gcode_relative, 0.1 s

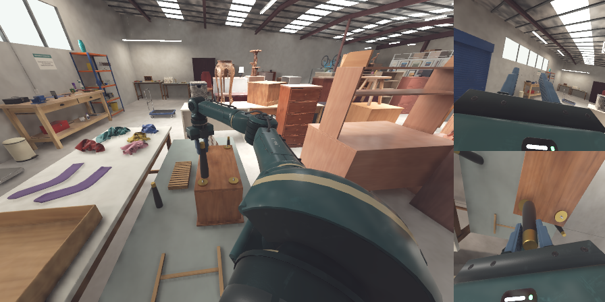R 489 -567 441, -2 0 -100, -42 -91 1, 28. L 522 260 783, 89 -9 45, -10 -100 0, 42. Base. Head -60 29. Camera 75 -79 781, 44 -76 -48, -87 -50 0

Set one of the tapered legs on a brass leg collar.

T1 G91 G1 X1.7 Y3.2 Z-4.2 A0.0 B0.0 C0.0 S0.3
